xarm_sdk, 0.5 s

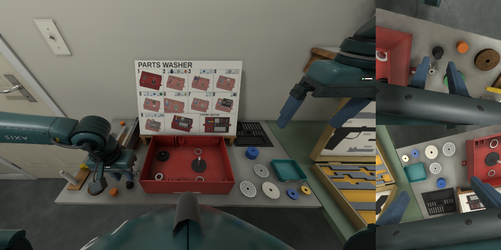R 325 -269 297, 0 0 -100, 0 100 0, 110. L 308 210 71, 0 0 -100, 1 100 0, 31. Base. Head 0 42. Camera 113 0 479, 74 0 -67, 0 -100 0
right.set_servo_cartesian([324.7, -268.6, 297.0, -179.9, 0.2, -179.8])
right.set_gripper_position(850)
left.set_servo_cartesian([308.2, 210.0, 70.6, 179.7, 0.3, 179.6])
left.set_gripper_position(243)
base.move(0.0, 0.0, 0.0)
head.move(0.0, 42.1)

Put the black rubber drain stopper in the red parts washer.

right.set_servo_cartesian([324.9, -268.6, 296.8, -179.9, 0.2, -179.8])
left.set_servo_cartesian([304.9, 208.7, 30.3, 179.7, 0.3, 179.6])
base.move(-0.2, 0.1, 0.0)
